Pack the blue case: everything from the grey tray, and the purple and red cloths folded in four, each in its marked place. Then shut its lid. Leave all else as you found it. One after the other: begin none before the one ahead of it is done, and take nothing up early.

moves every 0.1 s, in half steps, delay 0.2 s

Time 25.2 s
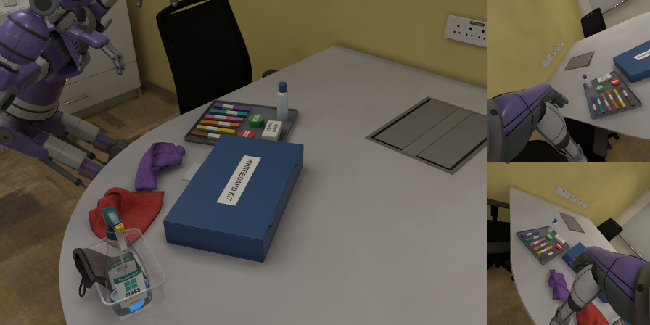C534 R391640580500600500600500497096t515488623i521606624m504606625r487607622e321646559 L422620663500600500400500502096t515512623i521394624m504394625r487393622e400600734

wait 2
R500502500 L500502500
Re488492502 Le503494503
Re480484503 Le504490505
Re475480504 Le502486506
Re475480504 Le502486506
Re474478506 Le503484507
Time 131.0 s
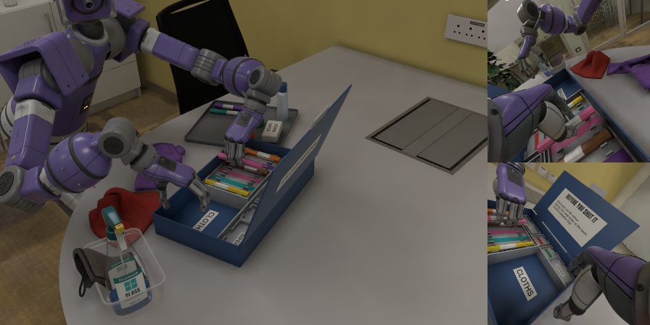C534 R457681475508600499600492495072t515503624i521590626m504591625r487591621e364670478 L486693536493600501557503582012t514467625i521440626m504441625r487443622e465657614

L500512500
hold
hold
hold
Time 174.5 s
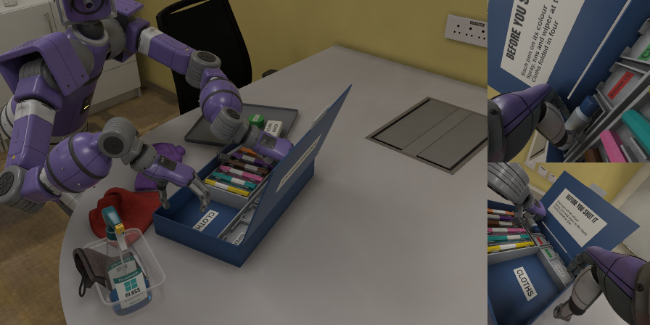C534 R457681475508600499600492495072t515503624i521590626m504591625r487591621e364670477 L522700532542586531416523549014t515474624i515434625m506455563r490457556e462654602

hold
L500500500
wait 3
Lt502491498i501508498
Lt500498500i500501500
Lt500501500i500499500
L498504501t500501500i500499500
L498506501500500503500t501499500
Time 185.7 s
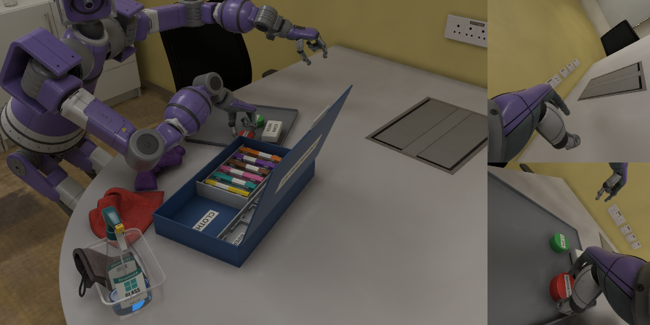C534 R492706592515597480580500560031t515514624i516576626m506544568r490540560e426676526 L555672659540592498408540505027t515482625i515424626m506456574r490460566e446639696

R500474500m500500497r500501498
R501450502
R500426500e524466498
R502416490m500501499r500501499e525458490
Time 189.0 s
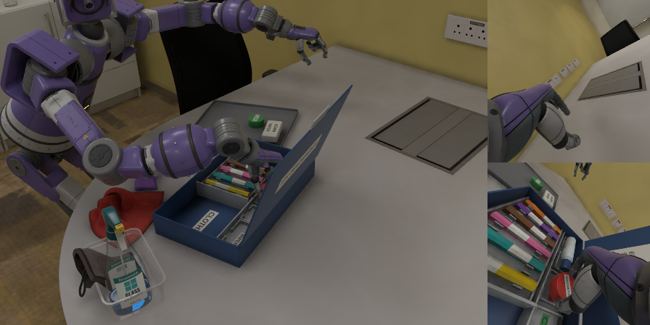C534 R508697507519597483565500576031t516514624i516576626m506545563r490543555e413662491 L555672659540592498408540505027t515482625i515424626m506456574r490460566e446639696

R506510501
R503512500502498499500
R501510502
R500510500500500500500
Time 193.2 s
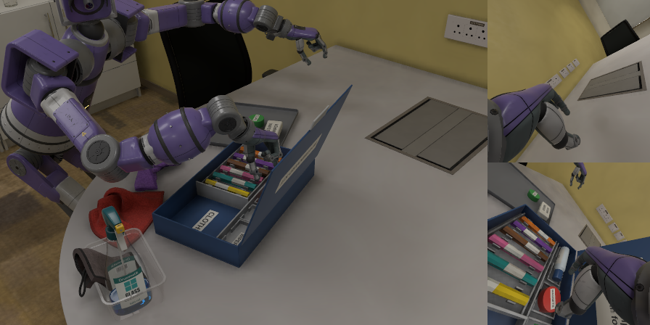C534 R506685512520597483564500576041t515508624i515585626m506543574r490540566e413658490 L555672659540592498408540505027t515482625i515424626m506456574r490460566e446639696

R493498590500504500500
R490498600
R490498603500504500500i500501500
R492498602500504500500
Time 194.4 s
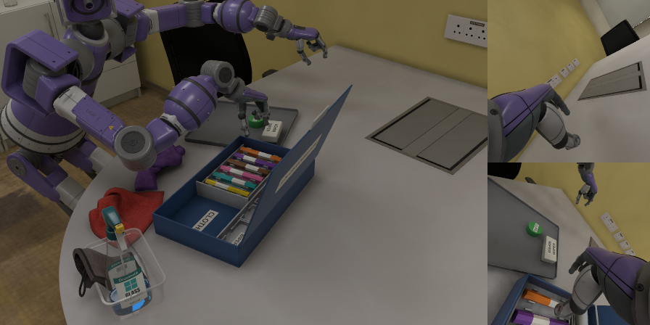C534 R500684567518597482570500571044t515507624i515587626m506543574r490540566e427664510 L555672659540592498408540505027t515482625i515424626m506456574r490460566e446639696

R490496600500504500500t500499500
R490498600
R492500602502504499500e527480566
R494512595e528462554
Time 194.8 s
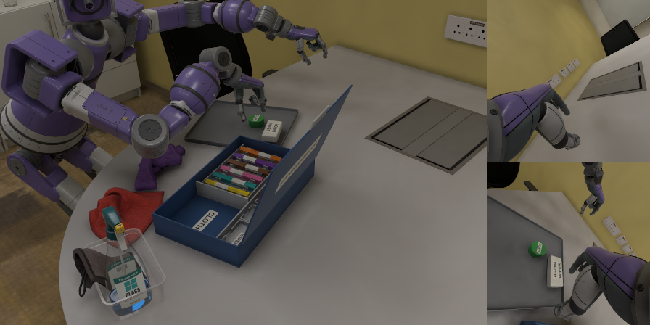C534 R498683588517597481572500569045t515506624i515588626m506543574r490540566e433663524 L555672659540592498408540505027t515482625i515424626m506456574r490460566e446639696

R497526592500502500500e526452548
R504550579500502500500e519458543
R510570564e514468540
R512568544e508480529
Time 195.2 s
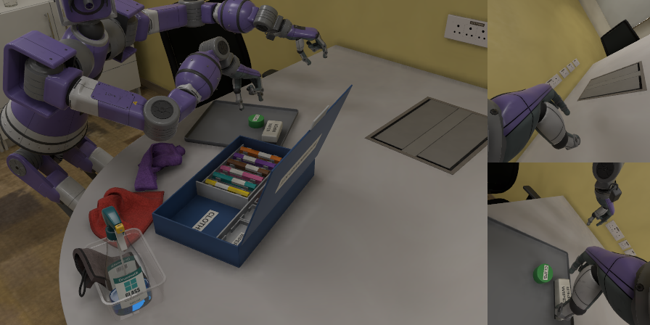C534 R497685609517597481574500567045t515505624i515588626m506543574r490540566e439657536 L555672659540592498408540505027t515482625i515424626m506456574r490460566e446639696

R510554528e505488522
R507542512
R507534499
R505530493
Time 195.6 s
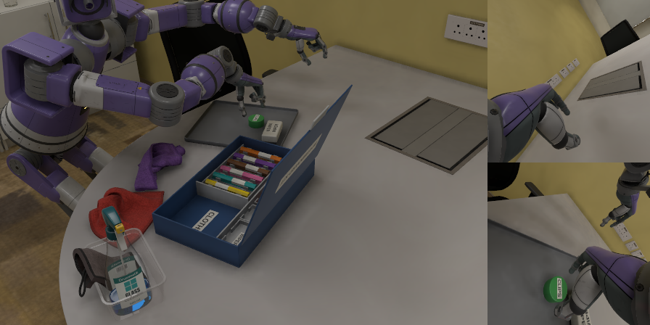C534 R499698619517597480575501567045t515505624i515588626m506543574r490540566e441652544 L555672659540592498408540505027t515482625i515424626m506456574r490460566e446639696

R505524493
R502516496
R500512497
R502508499
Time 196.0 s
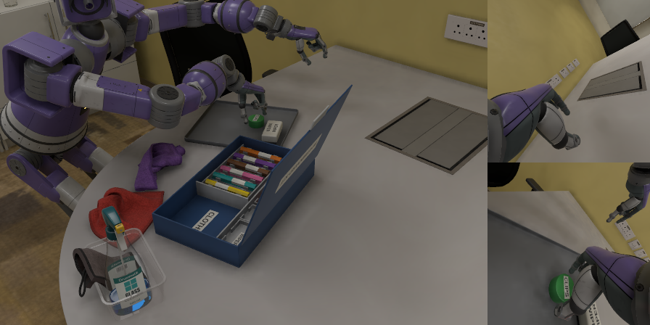C534 R500705619517597481574500567045t515505624i515588626m506543574r490540566e440654544 L555672659540592498408540505027t515482625i515424626m506456574r490460566e446639696

hold
R500500500
hold
Rt500502500i500498500
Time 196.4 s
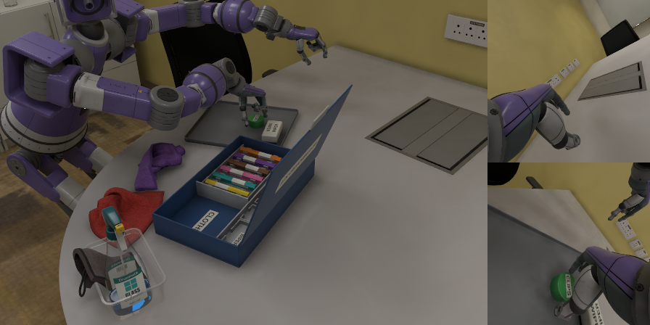C534 R500706619517597481574500567045t515505624i515588626m506543574r490540566e440655544 L555672659540592498408540505027t515482625i515424626m506456574r490460566e446639696

Rt500504500i500496500
Rt500504500
Rt500504500i500496500
Rt500504500i500496500
Rt500504500i500496500
Rt500504500i500495500
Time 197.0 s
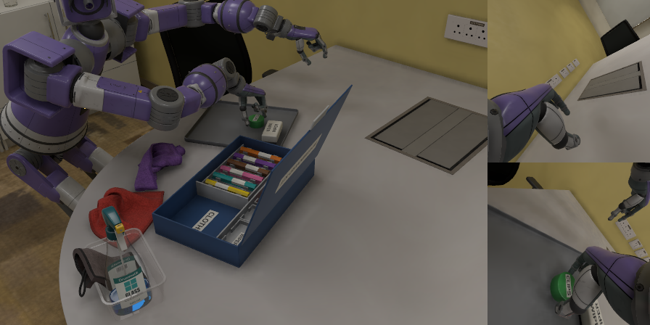C534 R500706618517597481574500567039t515509624i515584626m506543574r490540566e440655544 L555672659540592498408540505027t515482625i515424626m506456574r490460566e446639696

Rt500503500i500495500
Rt500503500i500495500
Rt500499500i500499500
Rt500505499i500495499r500500499
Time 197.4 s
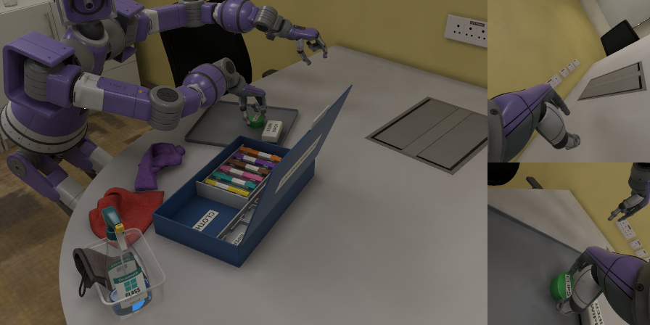C534 R500706618517597481574500567033t515513624i515579626m506543574r490540566e440655544 L555672659540592498408540505027t515482625i515424626m506456574r490460566e446639696

Rt501510499i501490499m500500497r500500497
Rt501514498i501488498
Rm500500497r500500497
Rt501514498i502486498m500500497r500500497
Rm500500497
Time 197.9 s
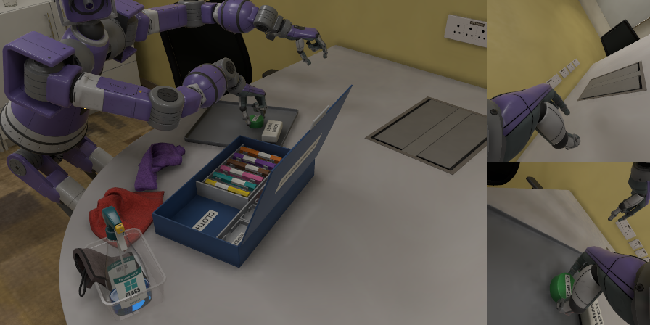C534 R500706618517597481574500567031t515514624i515577625m506543572r490540564e440655544 L555672659540592498408540505027t515482625i515424626m506456574r490460566e446639696

Rm500500497r500500497
Ri501486498m500500497r500501497
hold
R500496500m500500497r500501498
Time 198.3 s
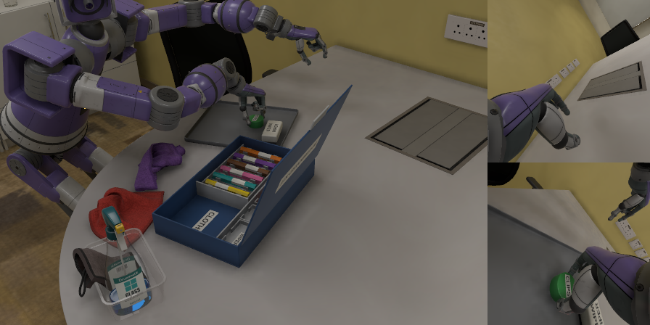C534 R500706618517597481574500567030t515515624i516577625m506543568r490540560e440655544 L555672659540592498408540505027t515482625i515424626m506456574r490460566e446639696

R500478500
R500454500m500501498r500501498
R500426500e512454493
R501408494e516426485
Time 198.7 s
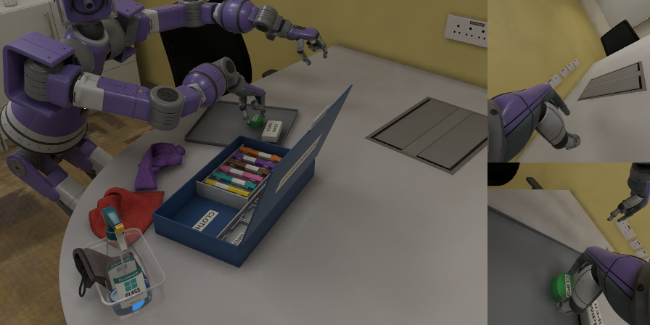C534 R500705618517597481574500567030t515515624i515577625m506543565r490541558e440655544 L555672659540592498408540505027t515482625i515424626m506456574r490460566e446639696

R499414470m500501499r500501499e511432463
R498434440500498500500e501466440
R498466414
R498486399500496500500
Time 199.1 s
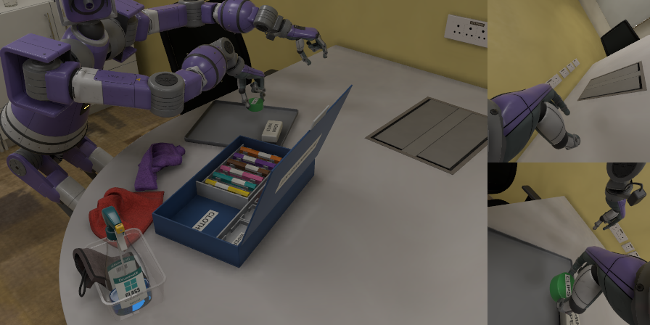C534 R500688616518597481574500567031t515515624i515577625m506545564r490542556e443643540 L555672659540592498408540505027t515482625i515424626m506456574r490460566e446639696

R499498393
R497500394498496501500
R497500394498496501500
R497500394501496502500e461498419
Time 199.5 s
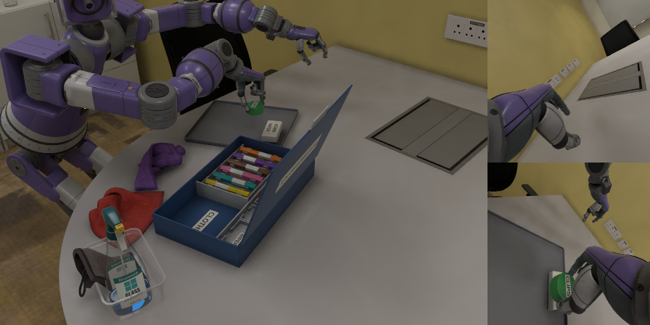C534 R500683597518597482573499569031t515515624i515577625m506545563r490543555e439643522 L555672659540592498408540505027t515482625i515424626m506456574r490460566e446639696

R496500393e456494420
R497498397500496500500
R497498397
R499498396498496501500
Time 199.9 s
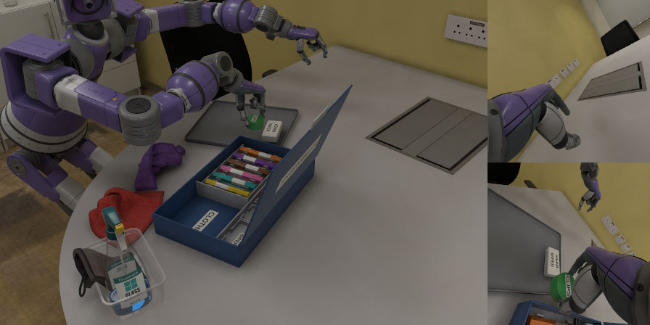C534 R499683574518597482571499570031t515515624i515577625m506545563r490543555e431643504 L555672659540592498408540505027t515482625i515424626m506456574r490460566e446639696

R498500392
R499500393500496500500
R497498397e451494455
R497498394500498500500e451490458
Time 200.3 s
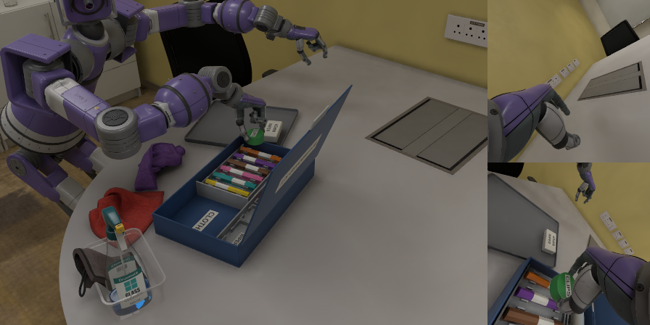C534 R499683552519597482569500572031t515515624i515577625m506545563r490543555e421643491 L555672659540592498408540505027t515482625i515424626m506456574r490460566e446639696

R497498394498498501500
R497500397498496501500
R497500397
R496500393500496500500
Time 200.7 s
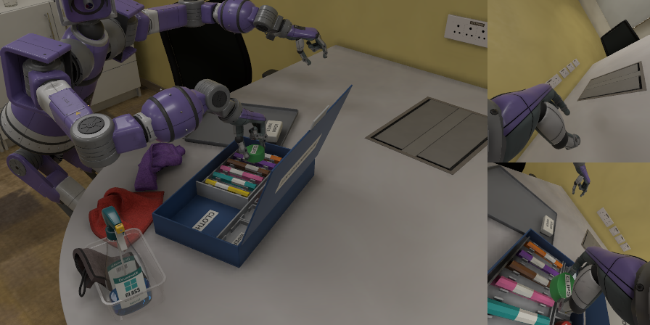C534 R499683530519597483567500574031t515515624i515577625m506545563r490543555e411642483 L555672659540592498408540505027t515482625i515424626m506456574r490460566e446639696

R499500393
R498508399500496500500
R501536415e489510496
R503560433e496518501
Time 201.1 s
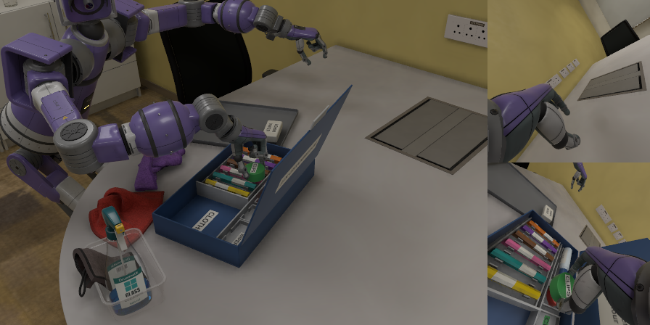C534 R498683508520597483565500576031t515515624i515577625m506545563r490543555e404643478 L555672659540592498408540505027t515482625i515424626m506456574r490460566e446639696

R504566453e501522504
R504552473
R502528490
hold
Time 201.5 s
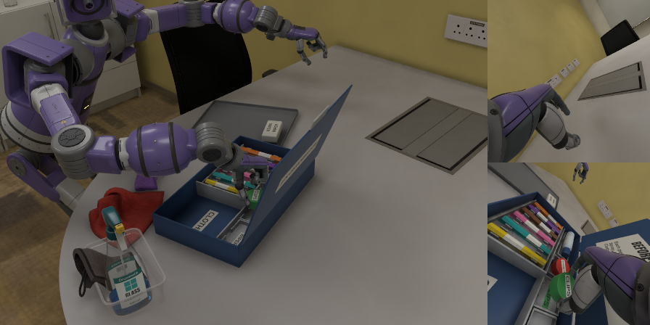C534 R499693493520597484565500576031t515515624i515577625m506545563r490543555e403646478 L555672659540592498408540505027t515482625i515424626m506456574r490460566e446639696

R500500500
hold
hold
R502504499
R502508499
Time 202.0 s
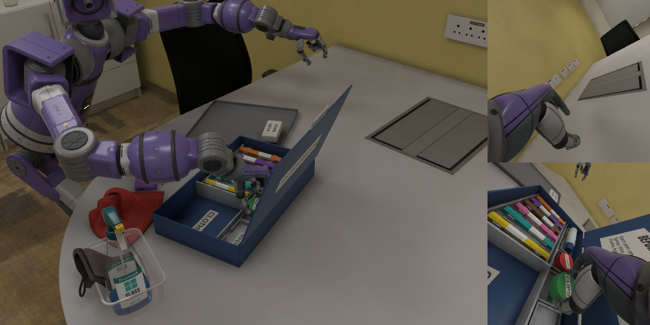C534 R499697492520597483565500576031t515515624i515577625m506545563r490543555e403648479 L555672659540592498408540505027t515482625i515424626m506456574r490460566e446639696

R502512499
R500512500
R500510500
R500510500
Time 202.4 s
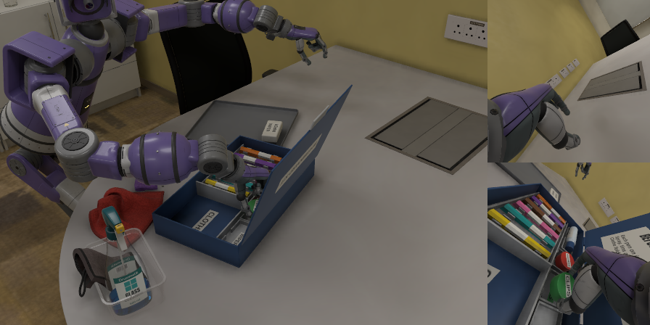C534 R499698492520597483565500576031t515515624i515577625m506545563r490543555e403648479 L555672659540592498408540505027t515482625i515424626m506456574r490460566e446639696

R500510500
R500510500
R500508500
R501508502
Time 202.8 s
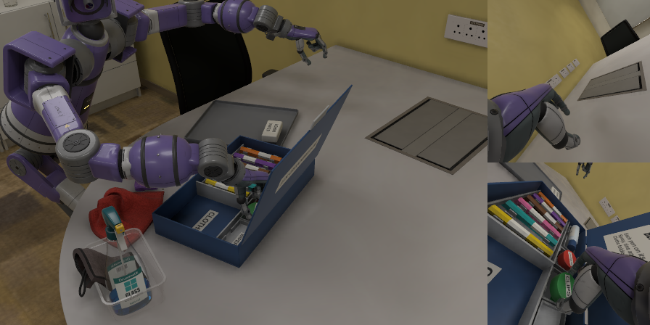C534 R499701492520597483565500576031t515515624i515577625m506545563r490543555e403649479 L555672659540592498408540505027t515482625i515424626m506456574r490460566e446639696

R500506500
R500506500
R500500500
hold
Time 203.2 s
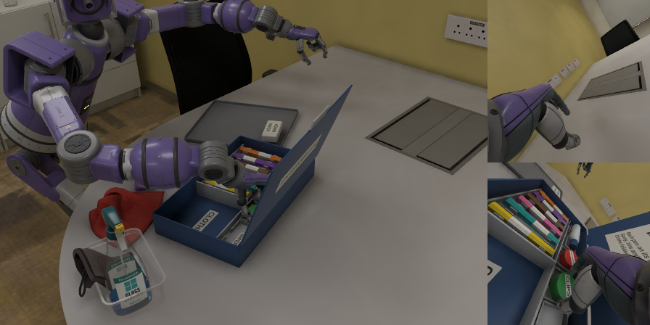C534 R499702492520597483565500576031t515515624i515577625m506545563r490543555e404650480 L555672659540592498408540505027t515482625i515424626m506456574r490460566e446639696

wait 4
Rt500509499i501491499
Rt500502500i500498500
Rt500499500i500501500
Rt500498500i500501500
Rt500498500i500501500
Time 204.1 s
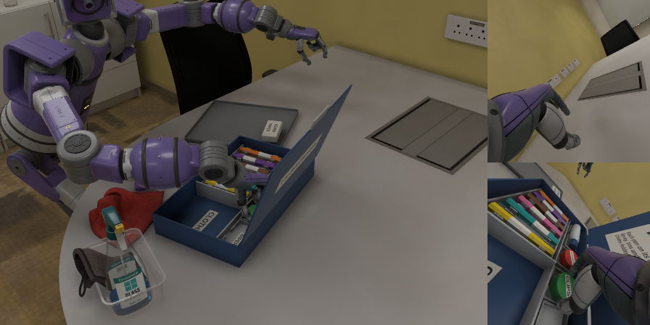C534 R500702492520597483565500576032t515514624i515578626m506545563r490543555e404650480 L555672659540592498408540505027t515482625i515424626m506456574r490460566e446639696

Ri500501500
Rt500496500i500504500
R499500498t500497500i500504500m500500501r500500501
Rt500498500m500499505r500498505
Rm500498507r500497506
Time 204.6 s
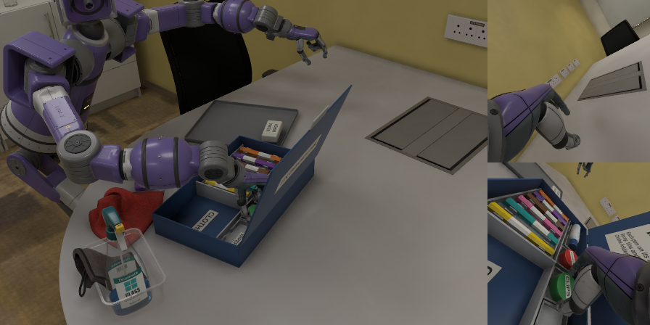C534 R500702492520597483565500576036t515512624i515580626m506545563r490543555e404650480 L555672659540592498408540505027t515482625i515424626m506456574r490460566e446639696

Rm500498508r500497507
Rm500500506r500499506
R500496500
R498484501m500501502
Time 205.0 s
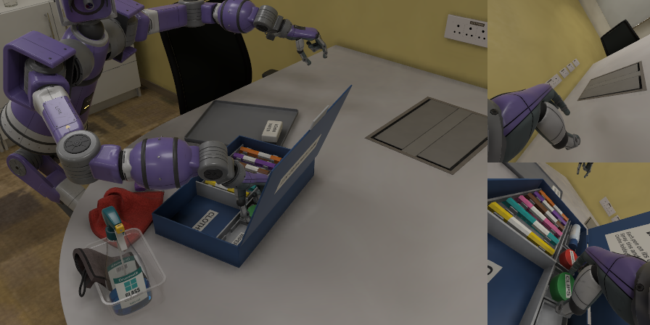C534 R499702492520597483565500576038t515510624i515583626m506543570r490540561e403650480 L555672659540592498408540505027t515482625i515424626m506456574r490460566e446639696

R497470503m500500501
R494456505r500500501
R492448509t500499500i500502500
R490444516
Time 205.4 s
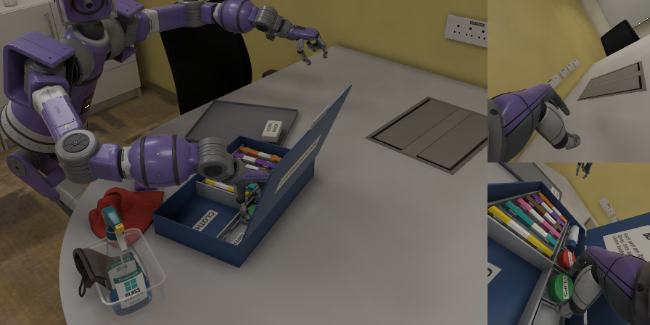C534 R499699492520597483565500576039t515510624i515583626m506544574r490540565e403649479 L555672659540592498408540505027t515482625i515424626m506456574r490460566e446639696

R489450519
R491460515t500499500
R494474512
R498486507
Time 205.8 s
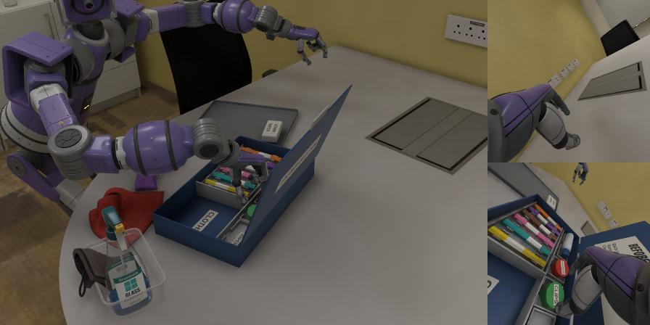C534 R497688495520597483565500576040t515509624i515585626m506544574r490540566e401645477 L555672659540592498408540505027t515482625i515424626m506456574r490460566e446639696

hold
hold
R502500519503506500500
R504500540507512502500i500501500
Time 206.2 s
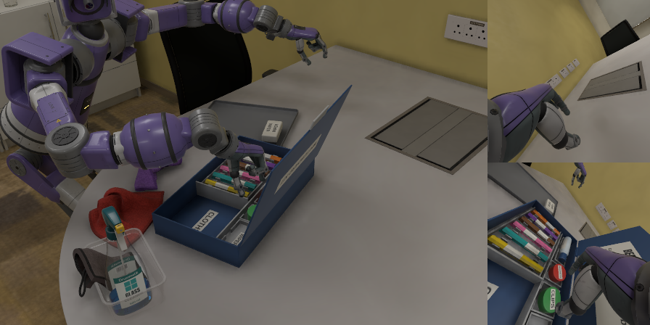C534 R496684496520597483565500576041t515508624i515585626m506544574r490540566e401644477 L555672659540592498408540505027t515482625i515424626m506456574r490460566e446639696

R507498563508522504500e511494504
R511498581511528504500e516492507
R512496588512530503500
R512498588514532504500t500499500
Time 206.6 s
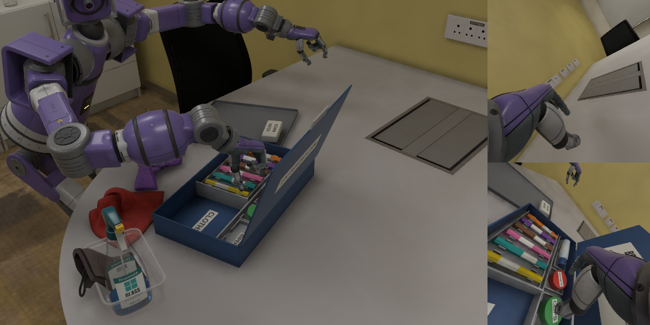C534 R497684504517597485571498570041t515508624i515585626m506544574r490540566e402643477 L555672659540592498408540505027t515482625i515424626m506456574r490460566e446639696

R513498592514532504500
R511498591514532504500
R511498591512532503500
R511498591512534503500i500501500e546502535
